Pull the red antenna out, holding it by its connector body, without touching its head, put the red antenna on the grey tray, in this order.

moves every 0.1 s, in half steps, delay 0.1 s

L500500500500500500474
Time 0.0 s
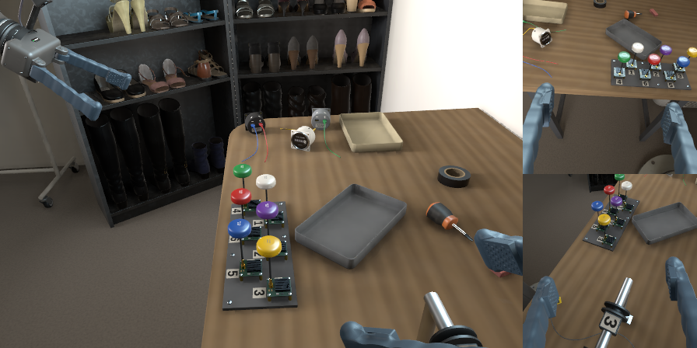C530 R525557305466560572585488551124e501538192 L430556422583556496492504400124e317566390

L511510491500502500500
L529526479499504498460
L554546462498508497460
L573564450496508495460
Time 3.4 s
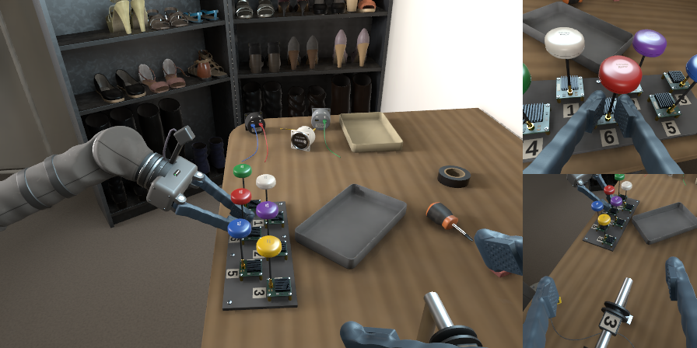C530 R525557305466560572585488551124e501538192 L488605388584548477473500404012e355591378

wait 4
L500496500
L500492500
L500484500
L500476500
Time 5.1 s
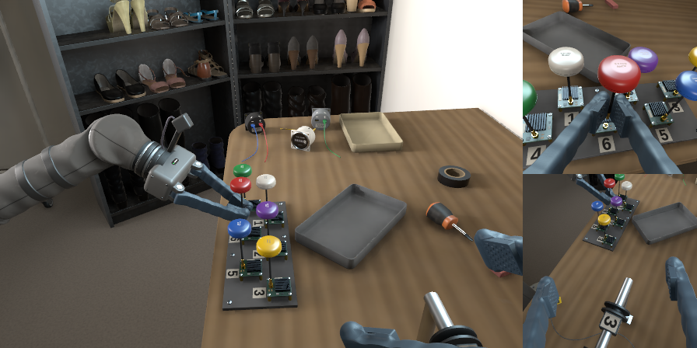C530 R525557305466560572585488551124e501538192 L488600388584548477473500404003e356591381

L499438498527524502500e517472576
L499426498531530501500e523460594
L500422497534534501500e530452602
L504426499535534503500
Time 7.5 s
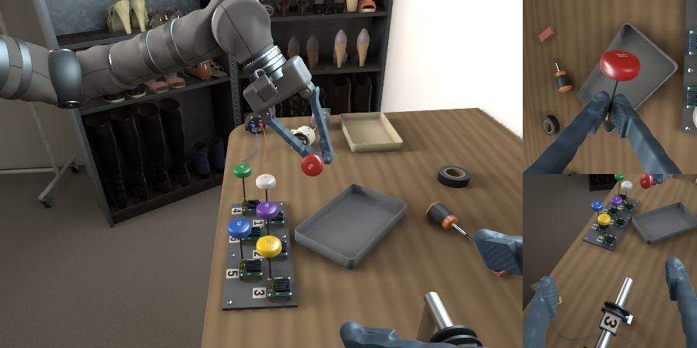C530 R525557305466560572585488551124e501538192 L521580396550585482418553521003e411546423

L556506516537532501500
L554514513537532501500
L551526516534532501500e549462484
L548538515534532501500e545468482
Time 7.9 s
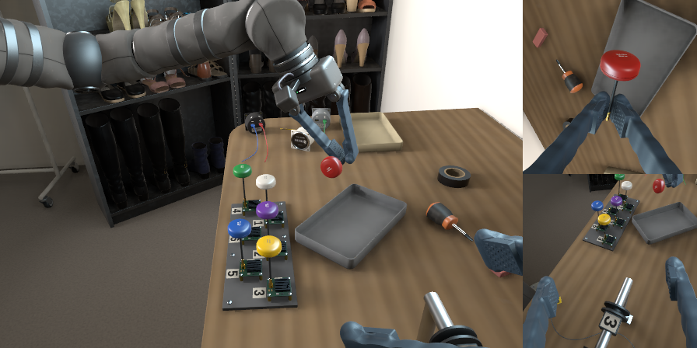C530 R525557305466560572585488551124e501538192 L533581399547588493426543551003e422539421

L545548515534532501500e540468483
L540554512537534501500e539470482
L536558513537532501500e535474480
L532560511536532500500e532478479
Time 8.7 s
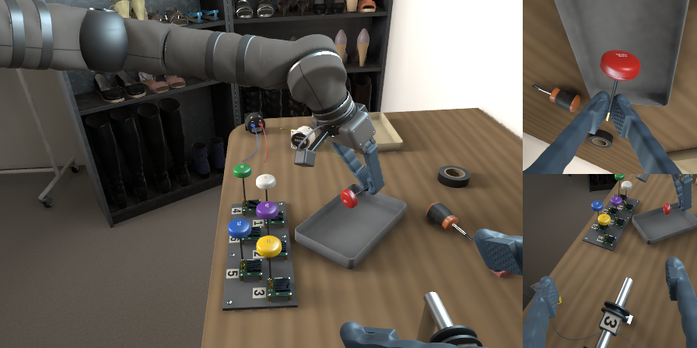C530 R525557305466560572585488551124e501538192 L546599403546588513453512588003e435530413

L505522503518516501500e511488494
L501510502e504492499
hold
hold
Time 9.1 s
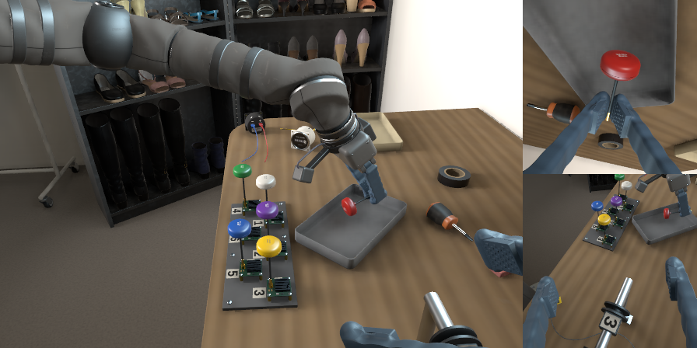C530 R525557305466560572585488551124e501538192 L547604404547586518464500593003e438528412

hold
L500516500494498515500
L500530500488498527500
L499538498484498538500
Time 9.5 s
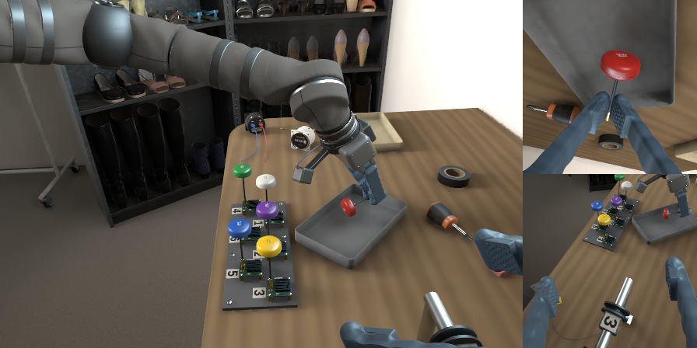C530 R525557305466560572585488551124e501538192 L547604404547586518464500593003e439528411

L495534497484498538500
L495524497490498526500
L496516495496498514500
L499510498
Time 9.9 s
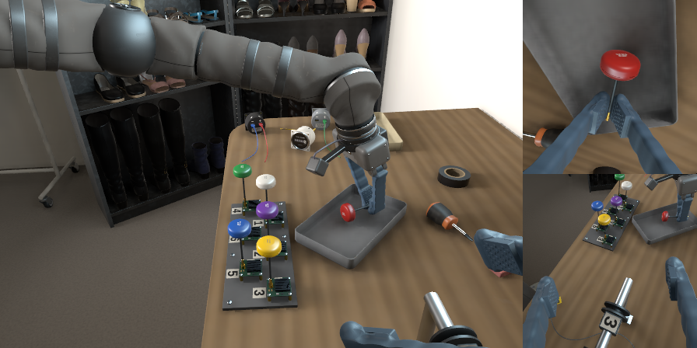C530 R525557305466560572585488551124e501538192 L547611404526596510462501593003e449528398

hold
hold
hold
L500500500499500498510
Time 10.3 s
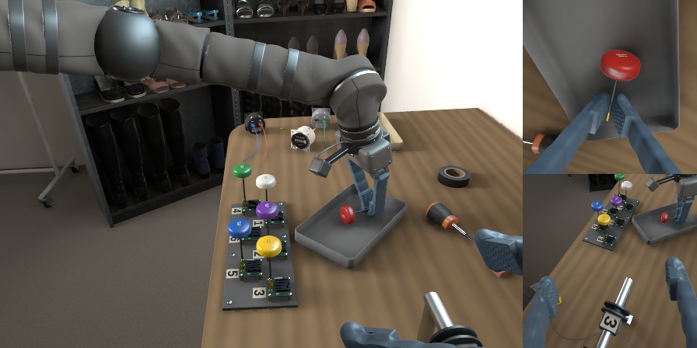C530 R525557305466560572585488551124e501538192 L547612404524597510462500592003e450528395

L500498500500500497514
L500486500
L500468500502500499534
L500436500500500500500
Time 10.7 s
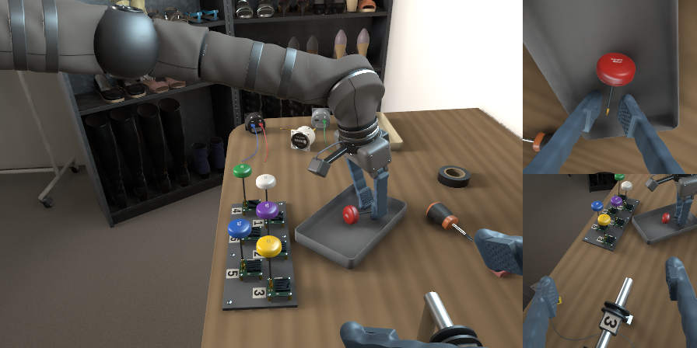C530 R525557305466560572585488551124e501538192 L547611404525596510462500593026e449528397

L500408503500500500523
L500390503
L500388500
L499406498
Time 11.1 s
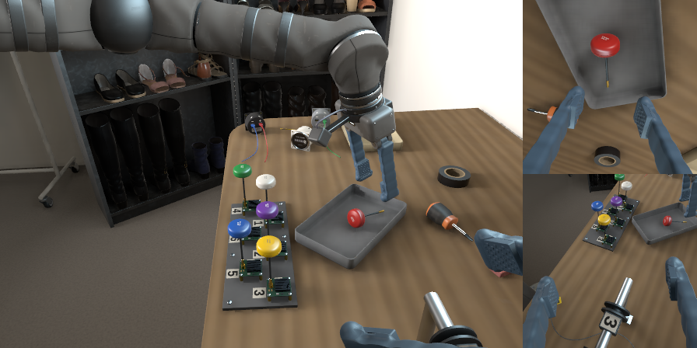C530 R525557305466560572585488551124e501538192 L547595404526596510462500592060e448520402

L499428498
L498458501
hold
hold
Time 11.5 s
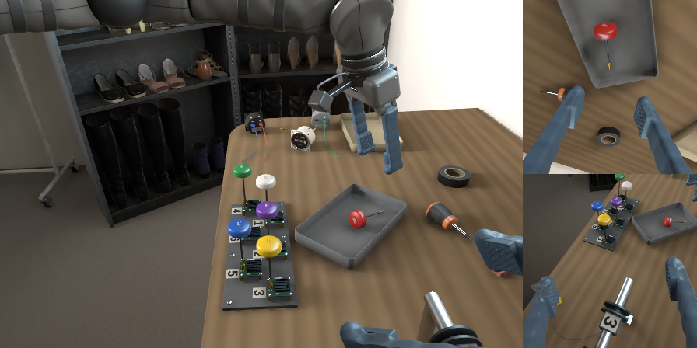C530 R525557305466560572585488551124e501538192 L546583404526596510462500593060e447511405

hold
hold
hold
hold
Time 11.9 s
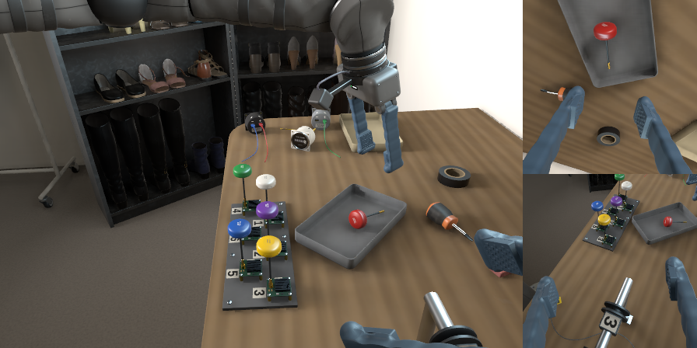C530 R525557305466560572585488551124e501538192 L546583404525596510462500593060e447511404

hold
hold
hold
hold
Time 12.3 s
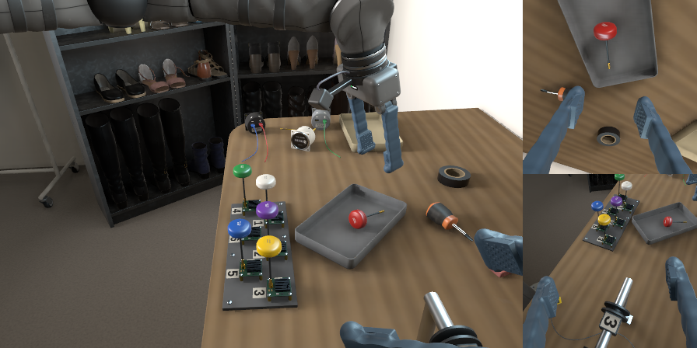C530 R525557305466560572585488551124e501538192 L546583404525596510462500593060e447511404

done
